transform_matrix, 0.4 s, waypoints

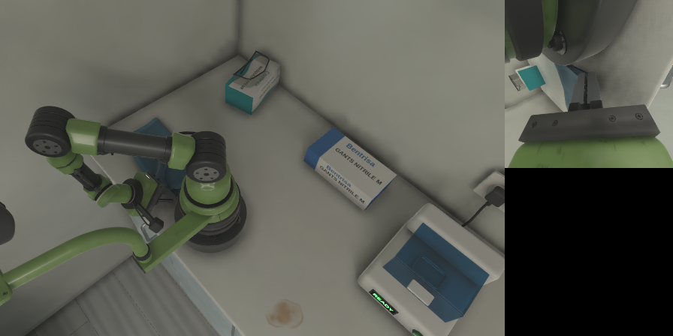R 118 50 27, -13 -68 -72, -13 73 -67, 2. Camera -308 221 809, 36 -42 -83, -69 -72 6
matrix: -0.983 -0.133 -0.129 0.118 -0.009 0.732 -0.682 0.050 0.185 -0.668 -0.720 0.027; gripper: 0.002

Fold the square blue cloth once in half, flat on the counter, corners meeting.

matrix: -0.983 -0.132 -0.129 0.119 -0.008 0.731 -0.682 0.045 0.184 -0.670 -0.719 0.031; gripper: 0.000
